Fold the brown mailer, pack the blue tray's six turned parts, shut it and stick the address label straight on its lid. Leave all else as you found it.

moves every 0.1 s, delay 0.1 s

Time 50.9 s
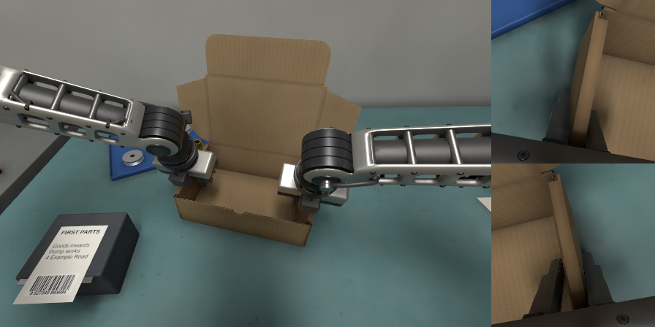C542 R533599327510591541597501474020e594533282 L475600344510592539596500473009e406520306 E512542

R503501499499500499490
R501501500499500499492
R501501500499500499493
R499501500500500500495
R499501500500500500495
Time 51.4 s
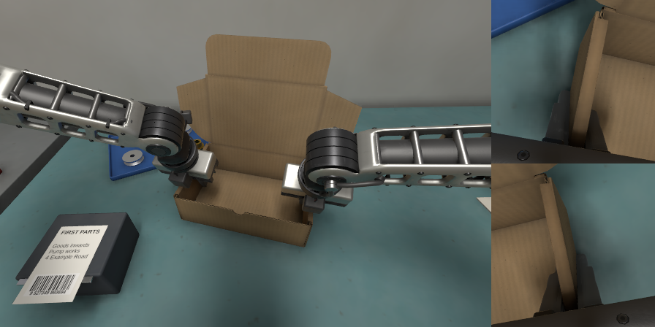C542 R534598327511591541596500474009e595533282 L475600344510592539596500473009e406520306 E512542

hold
hold
R498509500500500500508
R499517500
R499517500500500500508
R499513500499500500500
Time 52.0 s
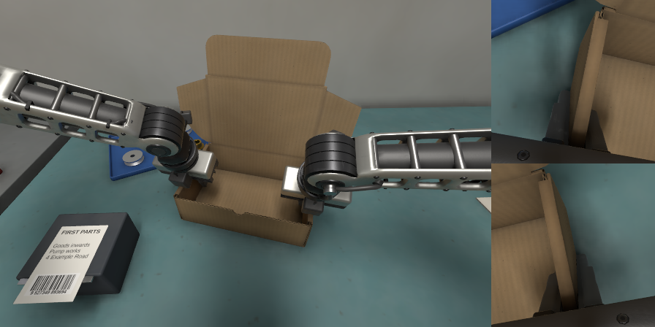C542 R534600327511591541597500474010e594534282 L475601344510592539596500473009e406520306 E512542

hold
hold
R503506501 L506500502
R510501501 L512500502
R524500501 L526500502
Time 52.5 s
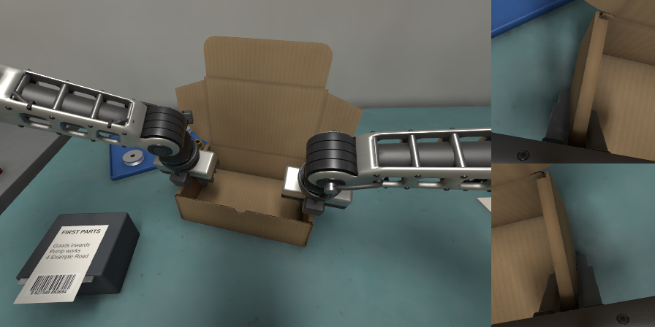C542 R537600327511591540597500474010e596533281 L479600344510591540596501473009e408520307 E512542

R536500501 L538500501
R542501501 L544500500e539500519
R539501500 L541501500e536498515
R524501500 L526501500501501499500
L510501500
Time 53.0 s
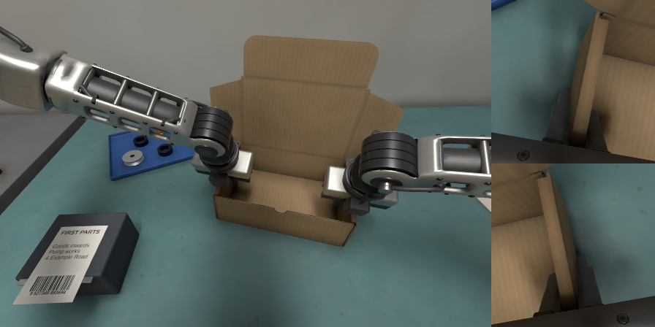C542 R554600326511591540597500474010e609532270 L495600343510591540596501473009e424520314 E512542

hold
hold
R500501501501500500531 L502501500501501499540
L502501500501501499540
L501501500501500499540
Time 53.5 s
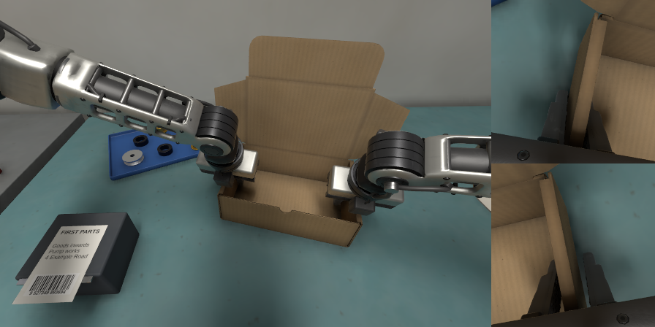C542 R555600327511591540597500474041e609532269 L496600343511591540596500473049e425520314 E512542

L500502500501500500518
hold
hold
R499499500 L500499500
R499476499 L499478498
R499448497 L498452496
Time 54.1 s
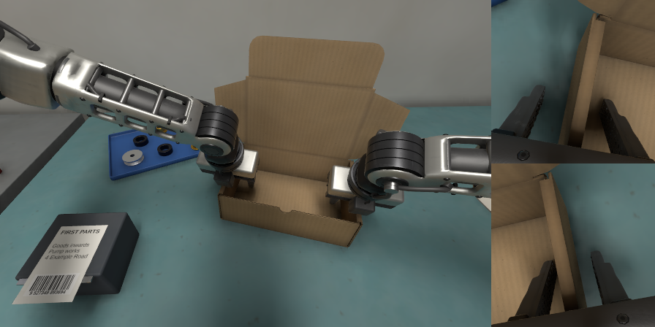C542 R554599326511591540597499474041e609530269 L496599343511591539596500473063e424518313 E512542

R502436493500501501500 L490441497e481471485
R507439491499505502500 L480445500e474474481
R512454491499517506500 L465462508498500501500e466488479
R515471491498531510500 L450480515495500501500e461501477
R518480490498537512500 L443493520494500501500
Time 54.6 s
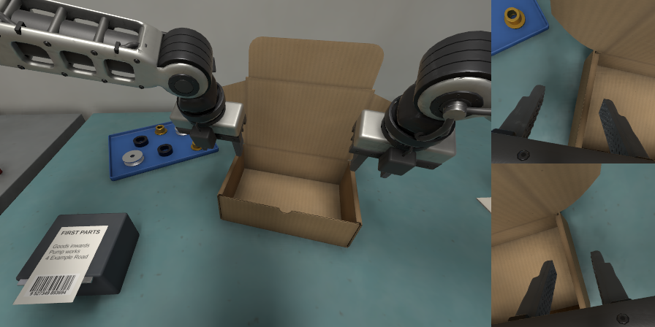C542 R558569322512592538590506457041e613518263 L484573345511592539596500473063e407509303 E512542

R521481488498538513500 L442499521495500502500
R523481488498539513500 L441501521495499502500
R523482488497539513500e509494484 L441501521495499502500e477511481
R523482487497538513500e509494482 L441501521495500502500e482508484
R523482487498538513500e510496482 L442501521495500502500e488509488
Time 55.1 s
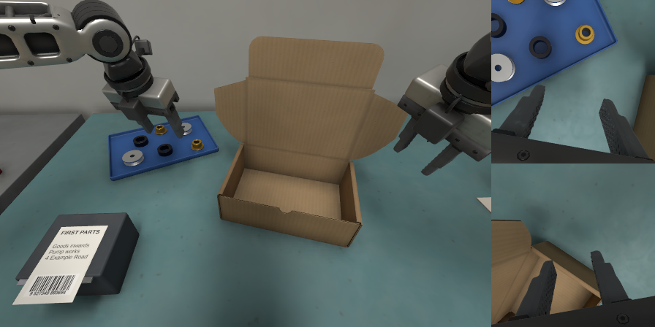C542 R570559315512596524534519408041e618515254 L452572356508595529596500473063e392516292 E512542

R523482488498538512500 L445510519494499502500e492508493
R522483489498536512500 L450522518494499502500
R514489492498523508500 L465538513495500502500
R505496497499508503500 L481550507496500502500
L493536503497500502500
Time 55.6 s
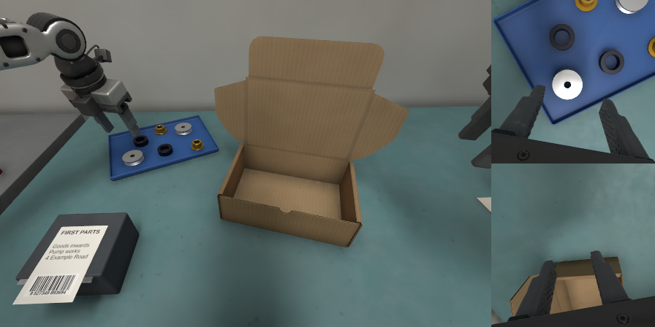C542 R580550310504599516474517405041e621515246 L427585366505598518597500474063e391523293 E512542

R500500500500500499500 L498513500
R500500500
L500500500
hold
hold
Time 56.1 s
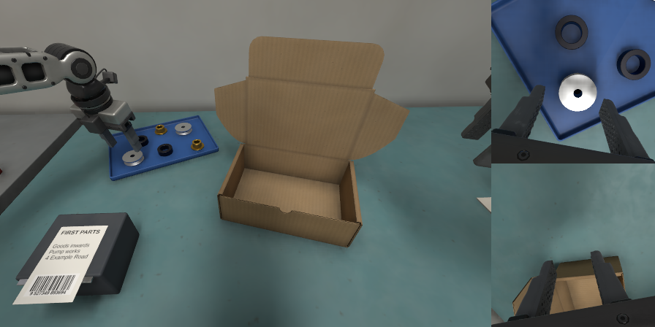C542 R580550310505599516474517405041e621515247 L425591366504599517597500474063e391524294 E512542

R500500499
L500499499
hold
hold
hold
L503510498
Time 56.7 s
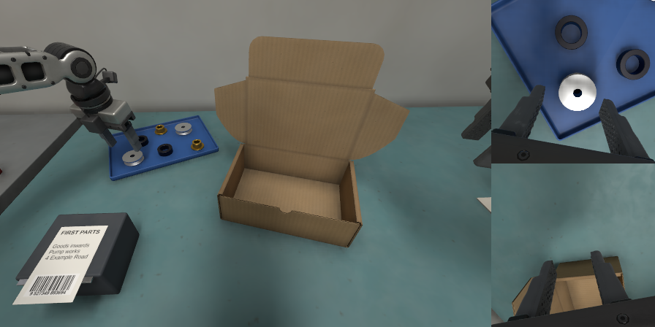C542 R580550310505599516474517405041e621515247 L426591366504599517597500474063e391523293 E512542

L506520496e502503503
L505524497e503503504
L502522499
L500514500
hold
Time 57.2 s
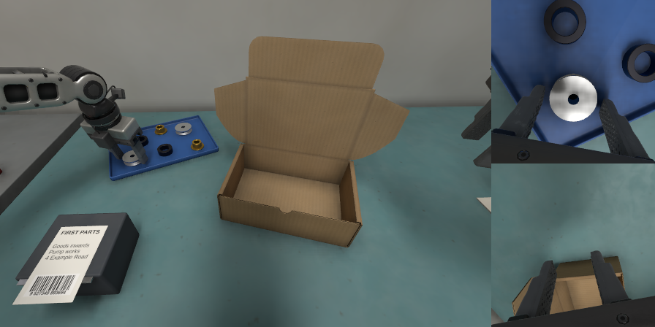C542 R580550310505599516474517405041e621515247 L427601365504599517597500474063e392526295 E512542

hold
hold
L500500500500500499460
L500500500500500499460
L500500500500500500460
L500500500500500500490
